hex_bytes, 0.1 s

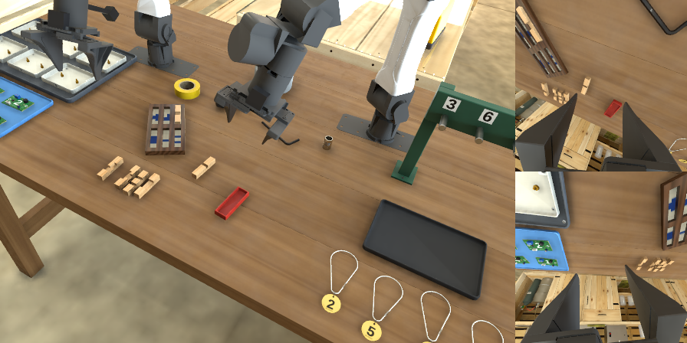R -320 474 721, -14 91 -39, 98 7 -18, 75. L 27 499 606, -36 92 -15, 87 28 -41, 75. Camera 593, 6 71 70, 100 -9 0

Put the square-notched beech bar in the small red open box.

8008008008008008000008186D284B8188089C6000
